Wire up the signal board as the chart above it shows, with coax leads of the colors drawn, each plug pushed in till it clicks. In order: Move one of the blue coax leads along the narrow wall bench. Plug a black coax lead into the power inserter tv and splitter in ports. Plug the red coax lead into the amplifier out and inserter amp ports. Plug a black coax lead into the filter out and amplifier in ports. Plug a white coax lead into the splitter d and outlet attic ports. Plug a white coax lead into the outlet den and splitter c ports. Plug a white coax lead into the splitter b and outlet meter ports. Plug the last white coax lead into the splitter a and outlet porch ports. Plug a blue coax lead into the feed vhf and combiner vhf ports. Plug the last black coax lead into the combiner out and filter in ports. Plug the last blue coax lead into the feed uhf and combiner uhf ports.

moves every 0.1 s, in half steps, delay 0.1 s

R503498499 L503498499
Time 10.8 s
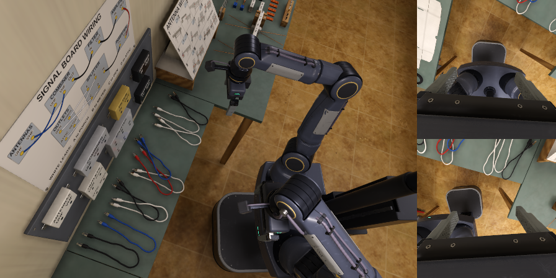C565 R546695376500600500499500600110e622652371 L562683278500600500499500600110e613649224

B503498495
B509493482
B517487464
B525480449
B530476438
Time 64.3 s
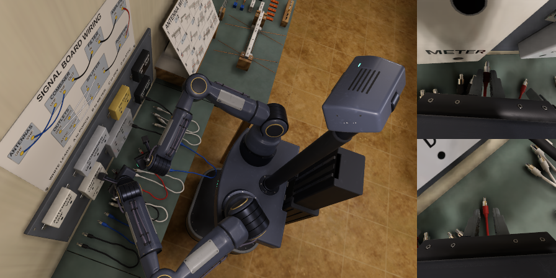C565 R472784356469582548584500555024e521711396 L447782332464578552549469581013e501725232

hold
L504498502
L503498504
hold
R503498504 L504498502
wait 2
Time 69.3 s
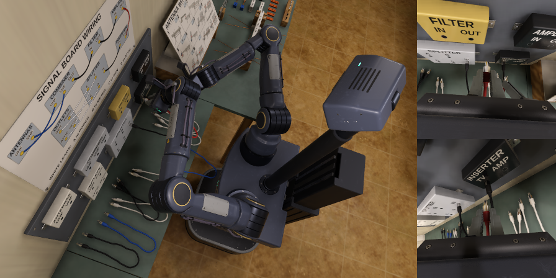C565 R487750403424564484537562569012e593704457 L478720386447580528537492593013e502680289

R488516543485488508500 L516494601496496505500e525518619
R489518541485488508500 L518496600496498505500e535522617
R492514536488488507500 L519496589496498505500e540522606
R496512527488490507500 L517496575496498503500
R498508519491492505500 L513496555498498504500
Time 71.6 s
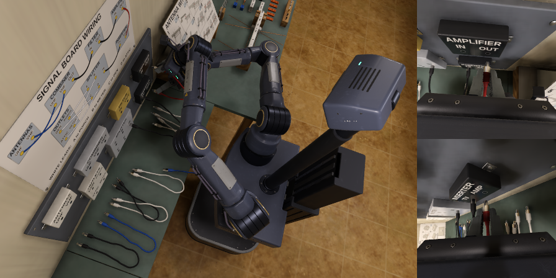C565 R482756417423551462521577561012e602731462 L483719419442579520532500595013e516687330

R490498502 L491498500502500505500
R490498502 L493498501502500505500
R490498502 L493498501
R490498502 L491498500
R491498500 L488498501
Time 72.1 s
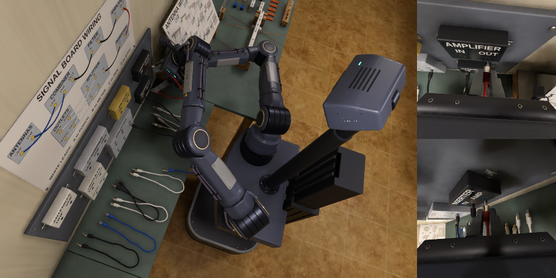C565 R480756418423551462521577561012e600731462 L481719420439577521532500595013e515687330

R490498502 L490498502
R490498502 L491498500
R490498502 L491498500
R488500503 L488500501502500501500
R485500504 L488500503
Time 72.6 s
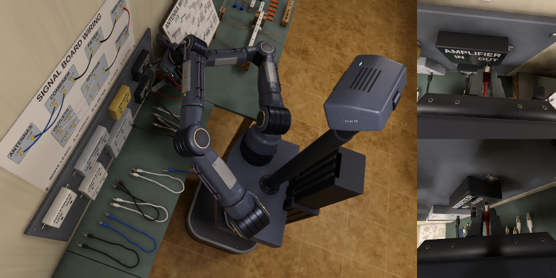C565 R477755418423551462521577561012e597732462 L478719421440577520532500595013e516688331

R485500504 L485500504
R481498507 L483500503
R479498507 L480500504
R477500507 L480500506
R482500505 L480500506
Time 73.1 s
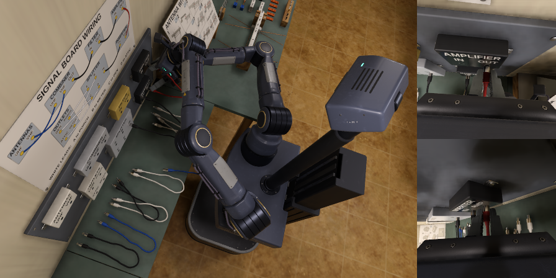C565 R476755419424552461521577561012e595732462 L477719421440577520532500595013e516689332

R488500503499502502500 L490500502
R490500502500500500500e494512499 L496498500500500500500
R496500500e500506500 L499498497501500498500
R498500499500500500500e500504500 L502498496501500498500
R499500497 L502498496
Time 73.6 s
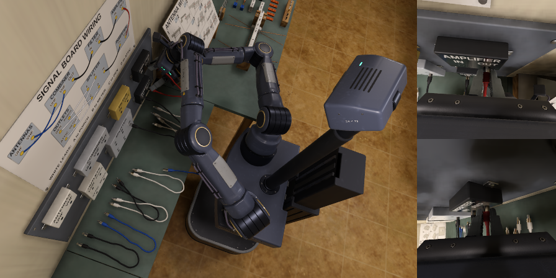C565 R476755419425552460521577561012e595733462 L477719421441578520532500595013e517689333

hold
hold
R502498496500500500500
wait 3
R502498496500500500512 L502498496500500500512
hold
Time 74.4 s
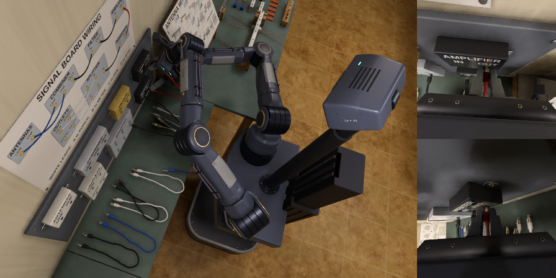C565 R476755419425552460520577560012e595734462 L477719421441578520532500595013e516688332

hold
hold
R504496500 L504496497
R515492505 L509490495
R528488511 L517482493
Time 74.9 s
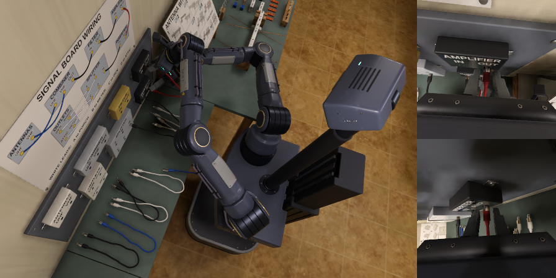C565 R476755419425552459520577560024e597733462 L477719421441578520532500595025e517688332

R547480518 L525470490
R559476520503500499500 L530462488
R560472518e555494497 L532458489
R554468513503500499500e548490497 L532458489498502499500
R552456507505502498500e547474494 L534450485499504497500
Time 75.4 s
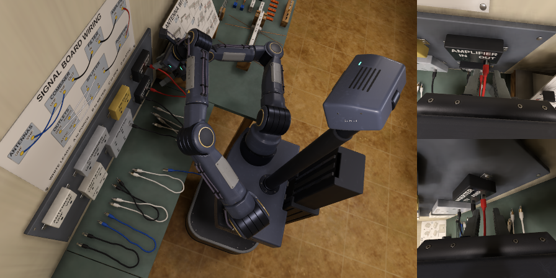C565 R488750424425552460521576561024e608732462 L483711420441578520532500595025e519684331

R554438499508502497500e542452491 L538438476501506498500
R554424490512502494500e541436489 L538434463500510500500
R554412484514504494500e535424483 L533434449500510500500
R549410472516504494500 L526444433499512497500
R541416462519504493500 L518456417499514497500
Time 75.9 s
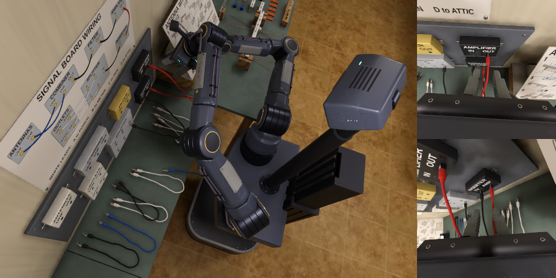C565 R503731423426559468526569568024e622713458 L493695411443579524539500592025e520674321

R530430448520504492500 L505476402498514499500e465474397
R516450434520504492500 L496498394498514499500e462486386
R502476428517504493500 L487522398499514497500e465494383
R493496423517504493500 L480540404499512497500e470500383
R484514419517504493500 L474554407499512497500e476508389
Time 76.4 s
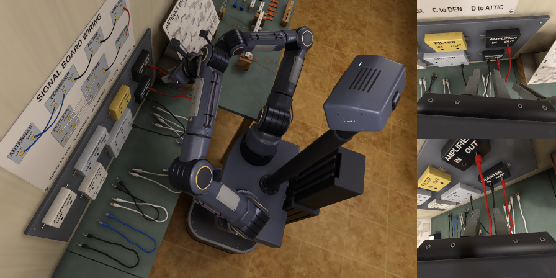C565 R508718410429568481533556576024e621693451 L493692388447579530550500587025e513669296

R477526418517504493500 L471562413499510497500e482514394
R473538418514504494500 L468570418499510497500e488520401
R471542422512502494500 L470572424499510497500e491522409
R474542434509502495500e435434433 L472568433498508499500e494524424
R478540445508502497500e426470464 L474560443498506499500e497524437
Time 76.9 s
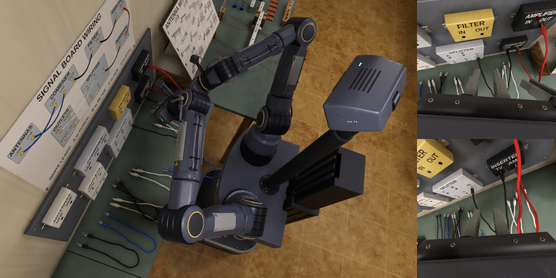C565 R502726389433574493539542582024e606668433 L485709366452580535558500581025e509673268

R477546447508502497500e408498489 L472564447498506499500e496528438
R472552442509502495500e389514500 L471570446499506497500e496532438
R471556441509502495500e377526498 L470576443500506500500e496536438
R470558439509502495500e374534490 L469578441500506500500e498540439
R470564439509502495500e374540479 L469582441498506499500e497544441
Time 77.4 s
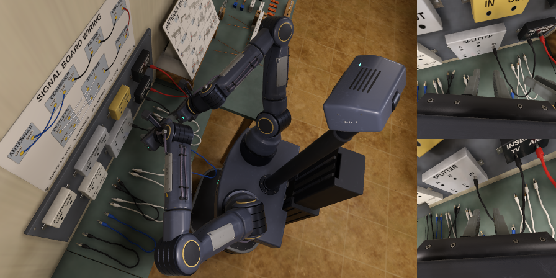C565 R494741373437577501542533584024e574668428 L476730350454581537563500577025e508683248

R469568441508502497500e380544469 L466586441498506499500e497550445
R470568443508502497500e388546460 L466586446500506500500
R471568444506502496500 L466588446500506500500
R471568446506502496500 L467588449500506500500
R472570449506500496500 L466590450498506499500e496560462
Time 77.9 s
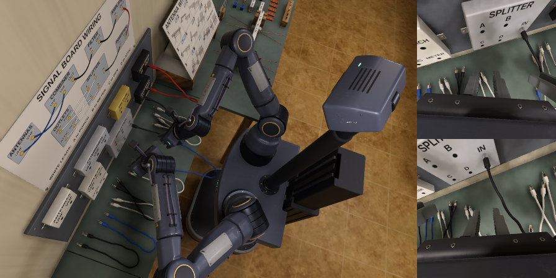C565 R486757359439579508545526585024e550678419 L467751336457581539567500574025e508693237

R472568451506500496500 L464588454498506499500e494564466
R475568455505502498500 L463590458500504500500e495562473
R480562459505502498500 L466586464500504500500e496560476
R485550466505500498500 L471574473
R492532476 L476554482500502500500
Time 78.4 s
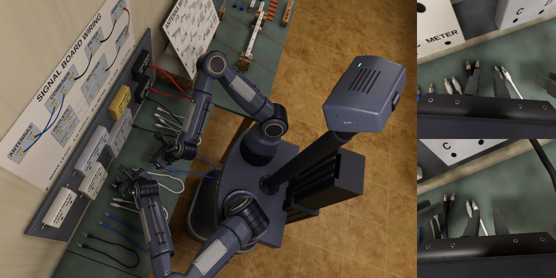C565 R478776346442580513547520586024e531691404 L457775324460582541571500570025e507710228

R498520486503500499500 L483536490
R501510494 L491522496
L498508499
hold
L502498501
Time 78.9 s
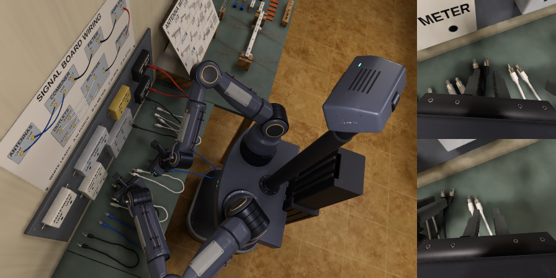C565 R477781342443581515547517586024e527695399 L453784321460582542572500570025e506716228

L502498501
hold
hold
R501498503 L503498504
R503498504 L502496505
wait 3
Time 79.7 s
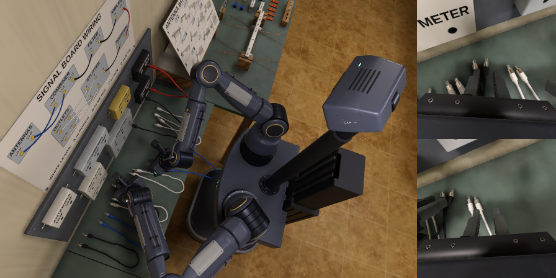C565 R477781342443581515547517586024e528695400 L453784322460582541572500570025e506716228

L496504509500502500497
L490510517
L483514527
L479518530
L482526524e477532524
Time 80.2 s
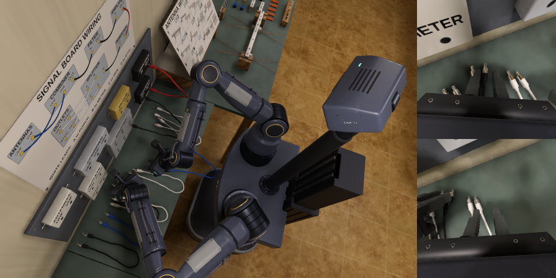C565 R477781342443581515547517586024e528695400 L449788327461582542572499569022e502719233

L491530514
L504526500
L514518489
L516508485
L511502490
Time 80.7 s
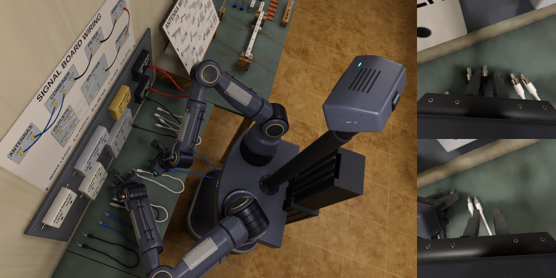C565 R477781342443581515547517586024e527695399 L449794327460582542572500569022e501723233

L509498495
hold
L502498501
hold
hold
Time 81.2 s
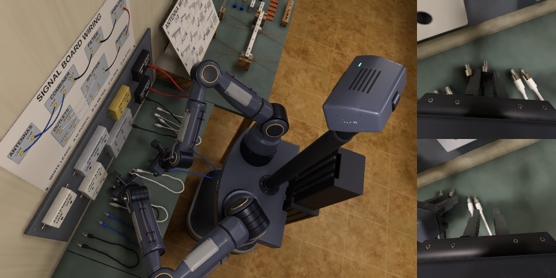C565 R477781342443581515547517586024e527695399 L450794326460582542572500569022e502723232

hold
hold
R502498501500500500497 L502498501500500500479
hold
hold
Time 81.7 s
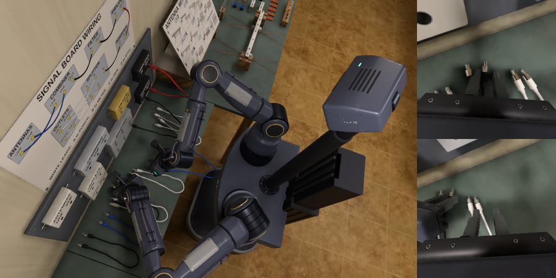C565 R477781342443581515547517586024e527695399 L450794326461582542572499569022e502723232

hold
hold
hold
L502490501
L502478501
R498500495 L500464496
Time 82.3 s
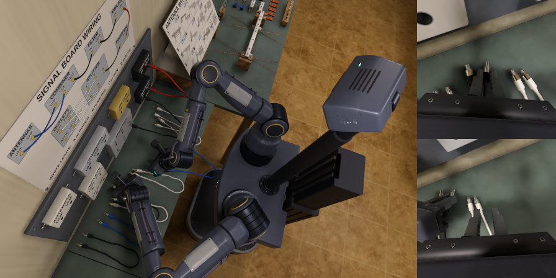C565 R477781342443581515547517586021e527695399 L450793326461582542572499569013e502721232

R490500484500498500500 L497456488503498499500e512480488
R481500466503494499500 L488462470506492496500e520488476
R472498449505488498500e482520460 L479476452511488492500e526498468
R463498433509482495500e480524446 L471486435511484490500e534506461
R455496418512476494500e481526433 L468490424515482487500e536516457
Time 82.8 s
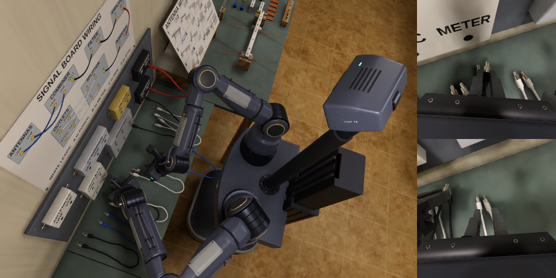C565 R471781334443581514542514590021e524699391 L446785318461581544567493574013e508719225

R449494411513472495500e481528424 L464488418517480488500e538522458
R450498414512474497500e484534423 L463490420517480488500e534526461
R452504424510478498500 L467490426514480489500e530528470
R459510438507484499500 L470492437513484491500e520522481
R468510456504490500500 L478494449511488492500e516520485
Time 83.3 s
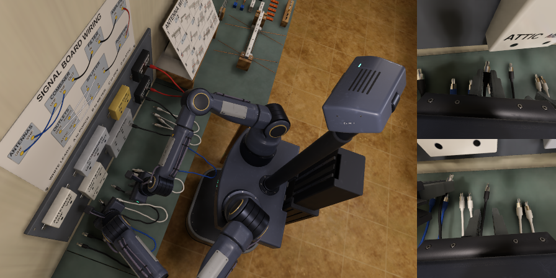C565 R459782313444582511523503597021e520705375 L438783299462579548553476581013e516724217

R480510473504494502500 L486494464507492495500
R488506488502496501500 L493496481504494497500
hold
hold
hold
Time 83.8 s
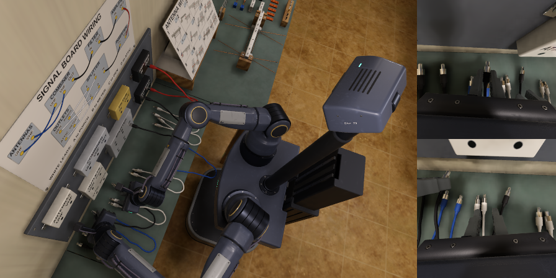C565 R453784306444582510518500598021e520710367 L434782290462578550546469583013e519726214

L502496501
hold
hold
hold
hold
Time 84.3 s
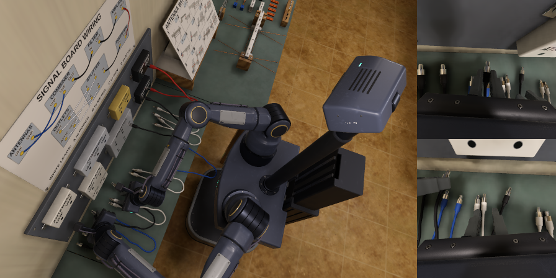C565 R454784306444582510518500598021e520710367 L434782290462578550546469583013e519726214

hold
hold
hold
hold
hold
hold
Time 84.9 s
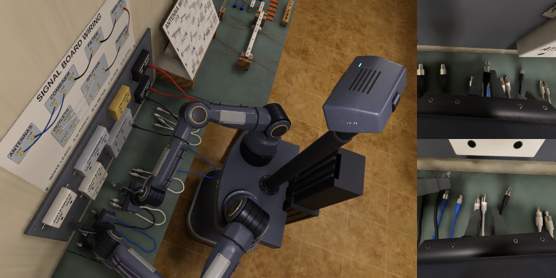C565 R454784306444582510518500598021e520710367 L434782290462578550546469583013e519726214

hold
hold
R505502498499502497495
R509506495498506495500
R512512494496510489500
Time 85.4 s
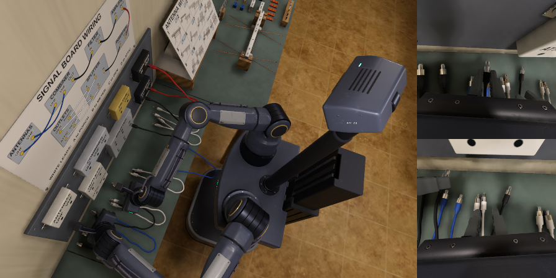C565 R454785306445583511519500598021e520710367 L434782290462578550546469583013e519726214

R514514494495512487500
R514514494495512487500
R517516493497510488500
R512524494498508490500
R508528497499506493500
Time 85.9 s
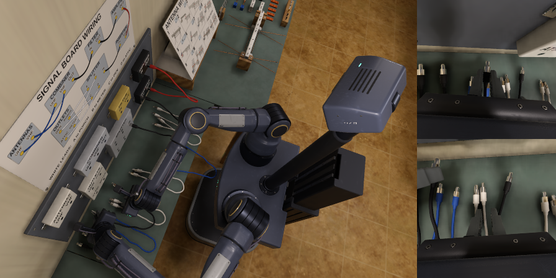C565 R457790304457589513529500596016e519715362 L434782290462578550546469583013e519726214

R504526500
R504516502
R504508502
hold
hold
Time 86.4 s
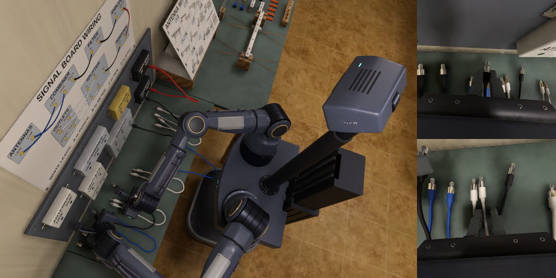C565 R458794304458590513530500595016e519717361 L434782290462578550546469583013e519726214

R502498501500500500484
hold
hold
hold
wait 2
R502496501
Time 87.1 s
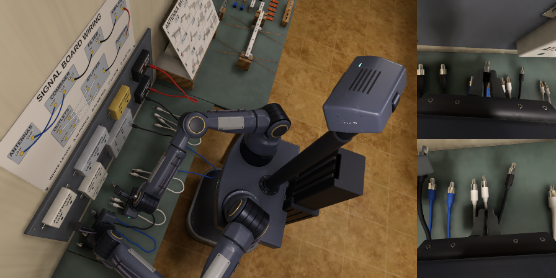C565 R458794304458590513530500595005e519718361 L434782290462578550546469583013e519726214

R502486501
R501470503
R505454504e502482510
R507450508500504500500
R509458518500510500500
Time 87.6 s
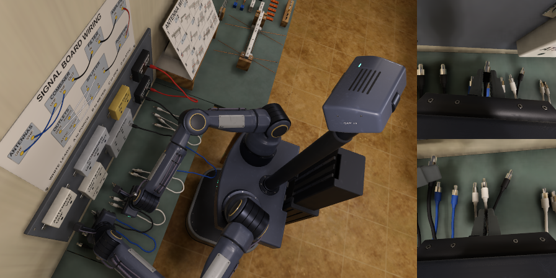C565 R458788304458590513531500595005e519715362 L434782290462578550546469583013e519726214

R514474527500516500500
R518488536500522500500
R522494542500526500500
R523498544500528500500
R523500544500528500500e499496521
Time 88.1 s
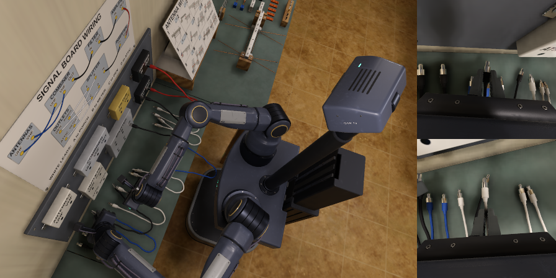C565 R462783313462590522550500587005e520708368 L434782290462578550546469583013e519726214

R520508536500524500500
R516520526500518500500
R510536516500510500500
R505546509
R503540504
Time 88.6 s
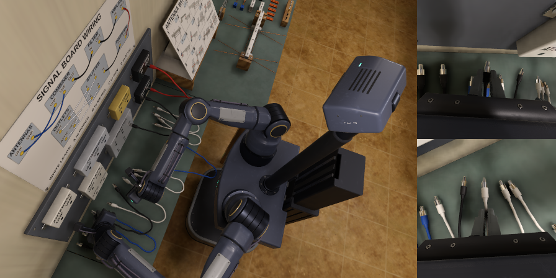C565 R465790320466590527561500579005e519711370 L434782290462578550546469583013e519726214

R502526501
R502514501
hold
hold
hold
hold
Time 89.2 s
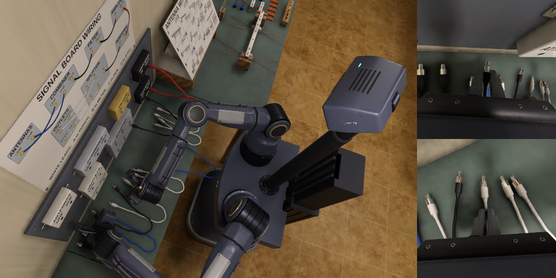C565 R465794320465590526561500579005e519713369 L434782290462578550546469583013e519726214

R504498502500500500517
hold
hold
R502498501
hold
hold
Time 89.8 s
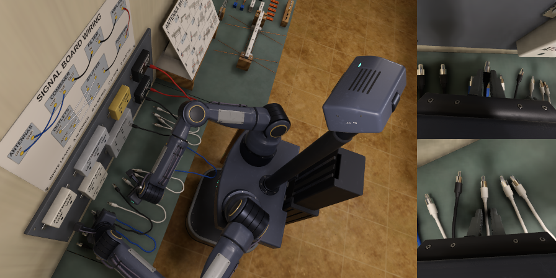C565 R465794320465590527561500579021e519713370 L434782290462578550546469583013e519726214

R503490499
R502476501e500498504
R498462499501502503500
R491456500503504504500
R478460494505508504500
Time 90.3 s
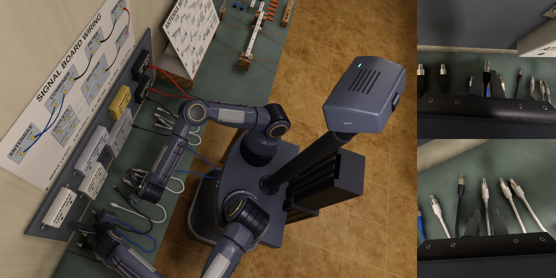C565 R465789319465590527562500579022e519711369 L434782290462578550546469583013e519726214

R461476493507512508500
R452492490510516511500
R445496489512518512500
R452494490510514511500
R466494492507510508500
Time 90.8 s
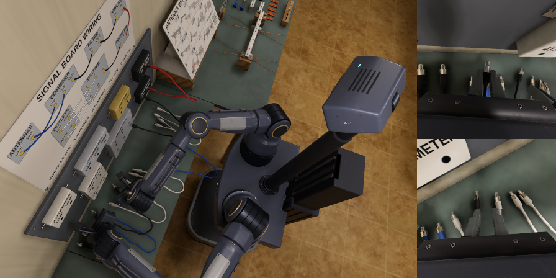C565 R453785317463584539571500570022e521717353 L434782290462578550546469583013e519726214

R481496498504506506500
hold
hold
R502498501500500500500
hold
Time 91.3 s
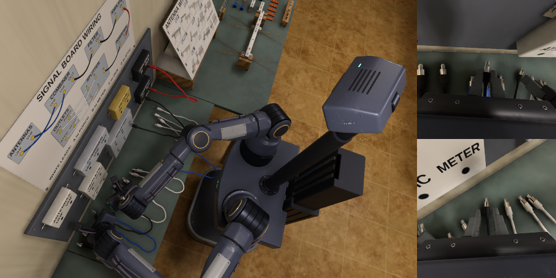C565 R449784316461582542574500567022e522719349 L434782290462578550546469583013e519726214

hold
hold
L504498502504500497500
L502498501507500495500
L502498501512500493500
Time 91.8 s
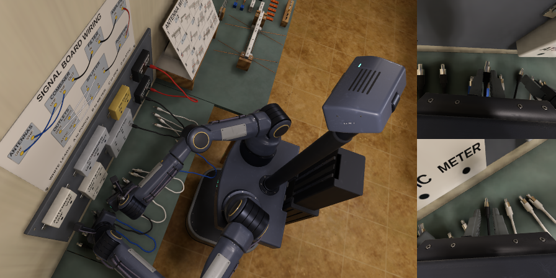C565 R449784316462582543574500567022e522719348 L434782290463578551546468583013e519727214

L502498501515500492500
R508492497 L504498502517500493500
R513488495 L504496502517500493500
R508496497 L502498501512500493500
R501506503 L502498501507500495500
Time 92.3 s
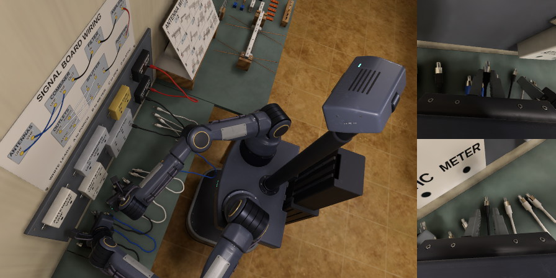C565 R450783315462582542574500567022e523718349 L434782290468573561543454578013e520733214

hold
L502498501502500501500
hold
hold
R497510505
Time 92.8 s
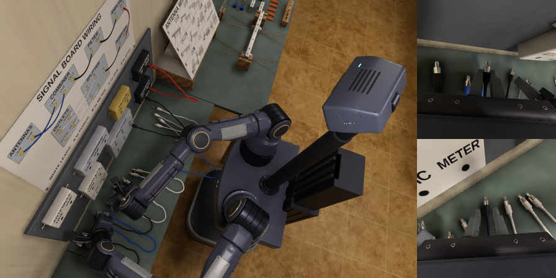C565 R450784315462582543574500567022e522719348 L434782290469571564542450576013e520735214

R492522512
R490534517
R489536519
R493532514
R497520507
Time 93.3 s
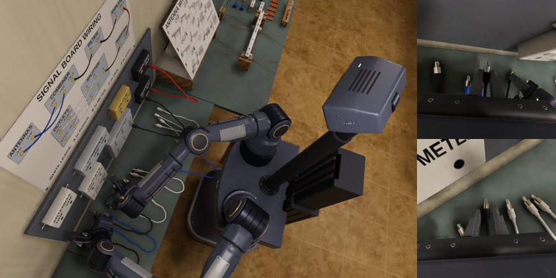C565 R447792318462582543574500567022e522724349 L434782290469571564542450576013e520735214

R501508503
hold
hold
hold
R502498501500502500478
hold
